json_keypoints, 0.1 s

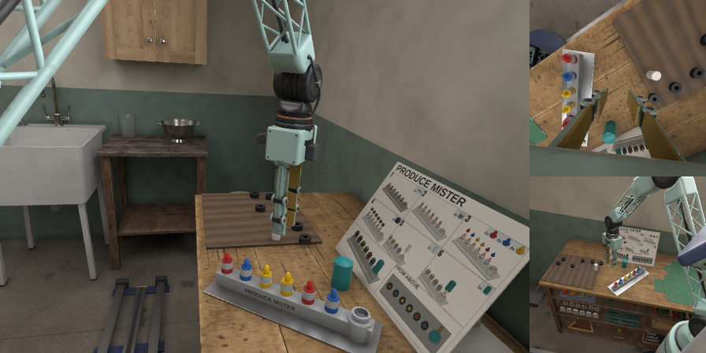R 744 129 987, -2 0 -100, 96 27 -2, 50. Base. Camera 114 -346 1374, 71 62 -33, 67 -74 6
{"arm": {"points": [746.0, 129.9, 1107.0, 709.8, 119.8, 987.7, 777.6, 139.0, 986.3]}, "base": [0.0, 0.0, 0.000]}

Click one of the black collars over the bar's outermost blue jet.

{"arm": {"points": [793.3, 135.4, 1086.0, 759.5, 125.7, 965.9, 827.3, 144.9, 966.0]}}
